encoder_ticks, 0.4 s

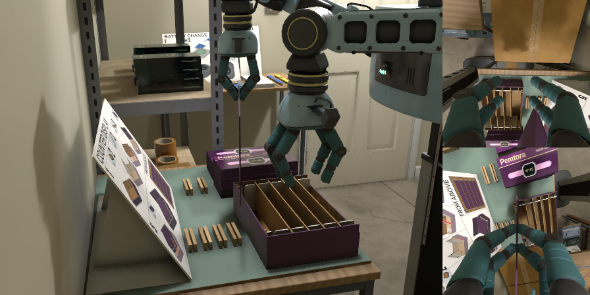R joints 116 17 -103 80 -64 90 76, 488 -31 311, -1 0 -100, -97 25 1, 0, tips 19 -5 130, 19 8 130, -19 7 130, -19 -6 130. L joints 117 59 -113 105 -77 88 42, 466 273 243, 0 0 -100, 100 -1 0, 44, tips 19 30 131, 19 -30 131, -19 -30 131, -19 30 131. Torso joints 737. Base. Camera 749 890 525, -22 -92 -34, -97 24 -2
3372,2236,882,2962,1319,3071,2907,0,19,-5,130,19,8,130,-19,7,130,-19,-6,130,3384,2720,767,3241,1177,3045,2527,44,19,30,131,19,-30,131,-19,-30,131,-19,30,131,737,0,0,2048

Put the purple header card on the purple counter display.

3324,2201,883,2994,1281,3019,2819,0,19,8,124,19,-12,119,-19,-14,119,-19,13,120,3383,2720,767,3241,1177,3045,2527,44,19,30,131,19,-30,131,-19,-30,131,-19,30,131,737,0,0,2048
